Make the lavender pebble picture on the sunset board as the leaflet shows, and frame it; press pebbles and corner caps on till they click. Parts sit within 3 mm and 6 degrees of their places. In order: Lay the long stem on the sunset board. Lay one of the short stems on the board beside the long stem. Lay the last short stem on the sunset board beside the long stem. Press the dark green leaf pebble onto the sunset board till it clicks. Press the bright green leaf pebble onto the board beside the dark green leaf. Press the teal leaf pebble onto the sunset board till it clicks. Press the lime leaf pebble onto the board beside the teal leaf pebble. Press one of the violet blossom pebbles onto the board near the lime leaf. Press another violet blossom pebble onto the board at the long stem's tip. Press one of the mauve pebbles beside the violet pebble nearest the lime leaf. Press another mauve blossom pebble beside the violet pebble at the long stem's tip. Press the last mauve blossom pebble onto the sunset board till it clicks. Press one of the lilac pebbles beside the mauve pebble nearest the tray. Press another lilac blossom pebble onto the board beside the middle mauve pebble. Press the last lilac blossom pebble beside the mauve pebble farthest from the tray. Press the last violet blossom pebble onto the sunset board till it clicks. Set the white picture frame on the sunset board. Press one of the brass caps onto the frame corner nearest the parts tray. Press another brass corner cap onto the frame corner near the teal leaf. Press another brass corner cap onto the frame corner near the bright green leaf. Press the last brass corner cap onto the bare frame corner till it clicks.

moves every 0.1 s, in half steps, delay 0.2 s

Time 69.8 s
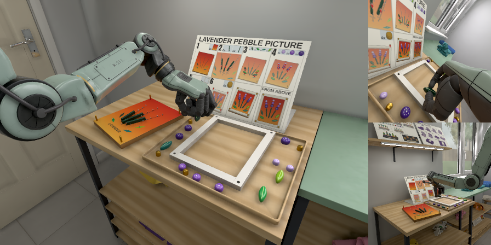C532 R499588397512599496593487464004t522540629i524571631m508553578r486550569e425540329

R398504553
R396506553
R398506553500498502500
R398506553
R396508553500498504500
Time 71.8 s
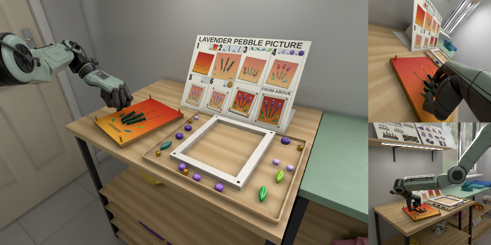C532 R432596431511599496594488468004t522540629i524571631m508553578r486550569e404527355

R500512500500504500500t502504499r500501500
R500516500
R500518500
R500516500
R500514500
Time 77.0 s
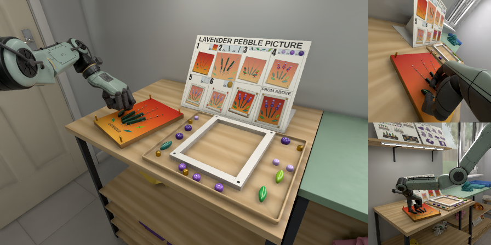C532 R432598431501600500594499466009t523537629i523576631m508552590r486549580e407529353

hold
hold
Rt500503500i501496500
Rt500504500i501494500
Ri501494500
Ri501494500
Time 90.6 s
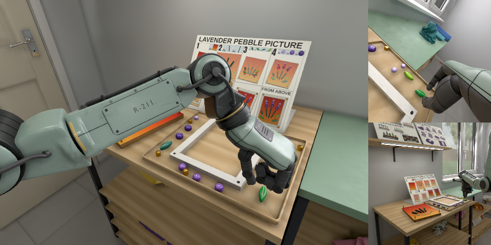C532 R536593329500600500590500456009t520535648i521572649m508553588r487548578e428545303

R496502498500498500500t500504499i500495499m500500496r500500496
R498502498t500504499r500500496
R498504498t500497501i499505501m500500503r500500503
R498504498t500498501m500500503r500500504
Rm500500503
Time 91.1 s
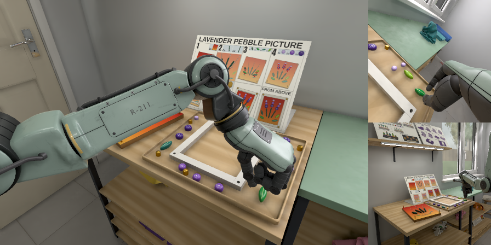C532 R535594329500600500590500457004t520538648i522570649m508553586r487548577e427545303

R500502500
Rm500500501
hold
hold
R502502504504498504500
R503502510505498511500
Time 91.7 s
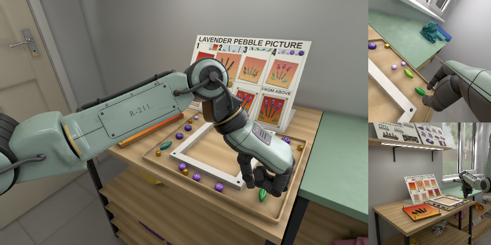C532 R535594329500600500590500457008t520537648i521575650m508553590r487548580e427545303

R503504512505500513500
R501506510505500513500
R501508506505500507500
R500512502502500502500
R500512500
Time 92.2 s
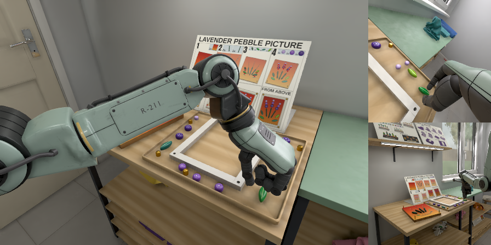C532 R535596331491599504590510458008t520537648i521575650m508553590r487548580e432544304

R500508500
R498504502
R494502503
R494500503
R494500503
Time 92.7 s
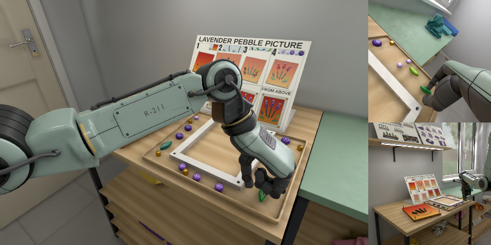C532 R535598332490599504590511458009t520537648i521575650m508553590r487548580e432544304

R496494502498500496500
R496488500497500492500
R498486498495502489500
R501490494495504489500
R503492490497504492500
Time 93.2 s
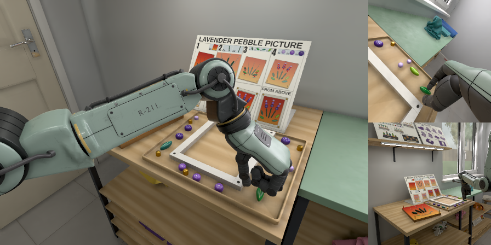C532 R533596332495600503590506457009t520537648i521575650m508553590r487548580e429545303

R503496488496504496500
R505498490498506498500
R503498494
R500500496
R500500498
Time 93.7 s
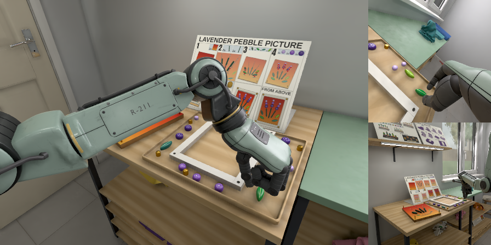C532 R534595330500600500589500454009t520537648i521575650m508553590r487548580e428545303

hold
R500500500
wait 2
Rt500499501i500503501
Rt499489503i499511502
Rt500476503i499528503
Rt500462500i498535500
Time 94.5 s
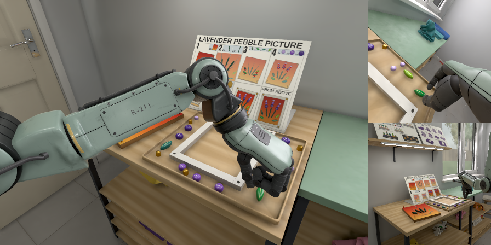C532 R535595329500600500588500453011t519535649i521577651m508553590r487548580e428545303

Rt501463496i500528498
hold
Rt500488497i500512497
hold
Ri500506498
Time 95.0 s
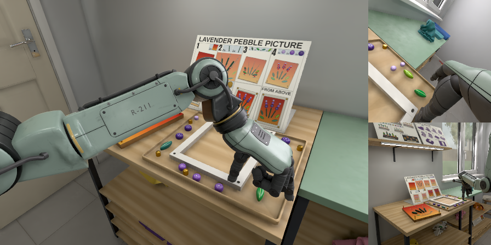C532 R535595329500600500588500453076t520490648i520617651m508553590r487548580e428545303

Rt500504501i500499500
Rt500508501i500495501
R500500500500500502500t500511501i500493500
R500500500502500504500t500511500i500494499
Rt500510500i500494499
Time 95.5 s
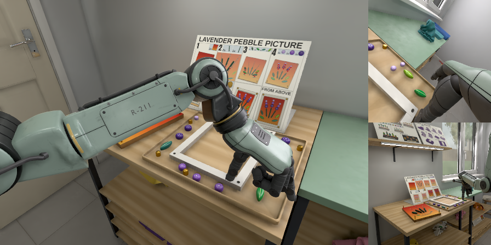C532 R535595329500600500588500453072t520493649i520616651m508553590r487548580e428545303

R500500500502500502500t500510500i500493499
R500500500502500502500t500509499i500492500
R502502500502500502500t500510493i500490495
R502502500502498502500t501511486i500490490
R500500500502498504500t502509484i502491485
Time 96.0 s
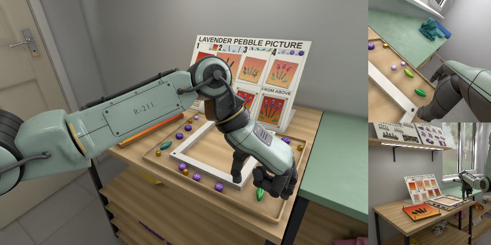C532 R534595329497600502588503453050t520510648i520604650m508553590r487548580e429544303

R500500500t501506488i502492486
R500500500500500502500t501506493i502491491
R500500500502500502500t501508497i502491496
R502502500502500502500t500510499i501490499
R500502500502500504500t500508500i501490500
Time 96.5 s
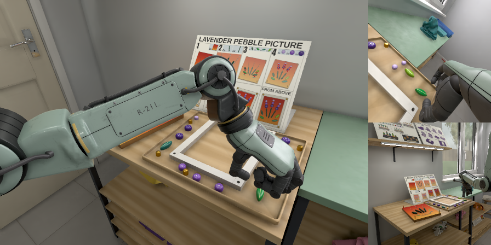C532 R534595329494600503589506454027t522524629i522587631m508553590r487548580e430544303

Ri500495500
R500502500502500502500t501505500i501496500
R500502500502500502500t500499500i500499500
Rt500498499i500496499m500500498r500500498
R500502500502500504500t500498500i500499500m500499500r500500501
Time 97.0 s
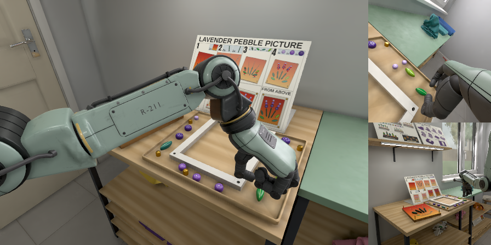C532 R535596329492600504589509454010t522535629i524576630m508553590r487548580e431544304

Rt500504500m500500501r500500501
Rm500500501r500500501
Rt500501500
R500500498t500501499i500497499m500500499r500500498
R500502500t500501500i500499500m500501500r500500499
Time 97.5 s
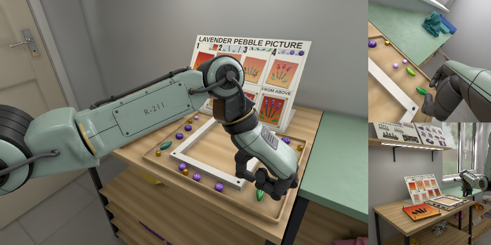C532 R534596329490599505588512455008t522536629i524575630m508552590r487548580e432544304

R500502500t500501500m500501500
R500502500500498500500t500501500i500501500m500500501r500500501
Rt500501500i500501500
hold
hold
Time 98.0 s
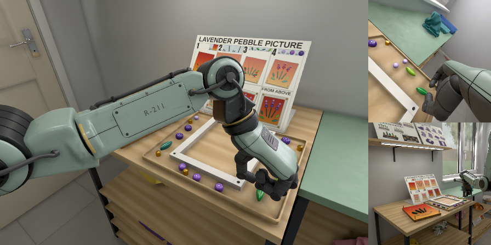C532 R534597329490599505589512455007t522538629i524575630m508552590r487548580e432544304

R500502500
hold
R500500500
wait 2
R507502507
R513508513
R511520513500498502500
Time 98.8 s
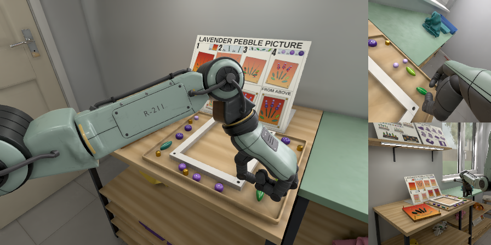C532 R535597330490599505589512455007t522538629i524575630m508552590r487548580e433544304

R505532509
R502532504
R500524500
R500516500
R500510500
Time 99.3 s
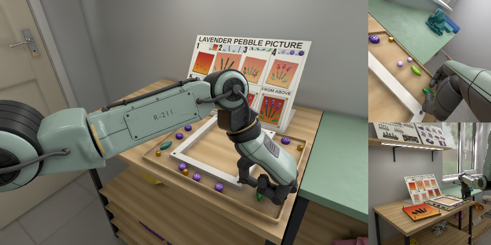C532 R537604332488599505589512456007t522538629i524575630m508552590r487548580e435543305

R500504500
hold
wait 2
Rt500503500i500497500
Rt500505500i500496500
Ri500495500
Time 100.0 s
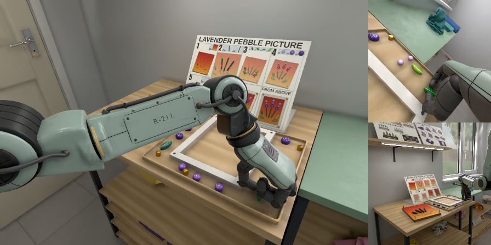C532 R537605332489599505589512456007t522538629i524575630m508552590r487548580e435543305

Rt500499500i500498500
Rt500500499i500498499m500500499r500500499
Rt501503498i501497498m500499496r500500496
R500498500
R500496500t501504498i501497498m500500496r500500496
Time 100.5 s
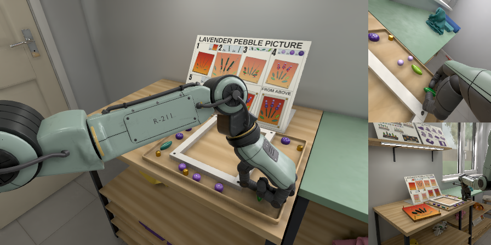C532 R537605332489599505589512456003t522539629i524571631m508552590r487548579e435543305

R500490500t500504498m500500496r500500497
R500484500m500500496r500500497
R498476502i500496499m500500496r500501497
R498470502500498500500
R491462507500490500500m500501497r500501498
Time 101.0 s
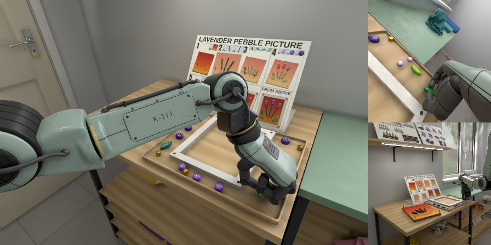C532 R537603332489599505589512456003t522540629i525572630m508552582r487548573e435543305

R480460516500480500500
R469464525500470500500m500501498r500501498
R460474532500462500500
R454484537500454502500
R449490543502448502500
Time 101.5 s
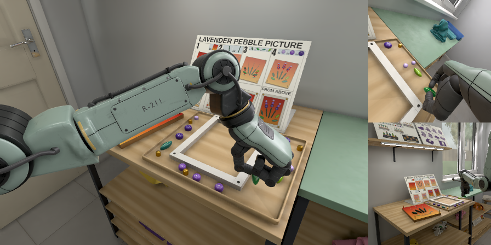C532 R532593335489599503595512470003t522540629i524571631m508553578r487550570e431544304

R445494544502446502500
R445494544502444500500
R445494546502444500500
R443496546500444502500
R445498544500444502500
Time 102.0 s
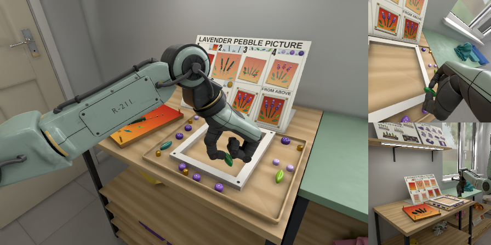C532 R517590348489599497596512524004t522540629i524571631m508553578r487550569e419546300

R445496546502446502500
R443496546502446502500
R443498544502444502500
R443498544502444502500
R443498546502444502500
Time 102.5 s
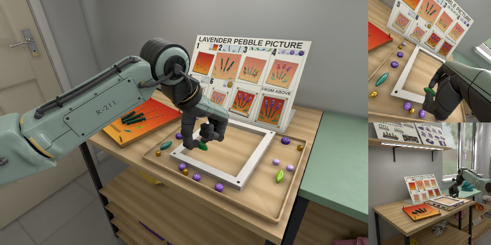C532 R502589359491599491574512566004t522540629i524571631m508553578r487550569e416546298

R443500546502444502500
R445500546502444502500
R445500544500444502500
R443500544500446502500
R443500546502446502500
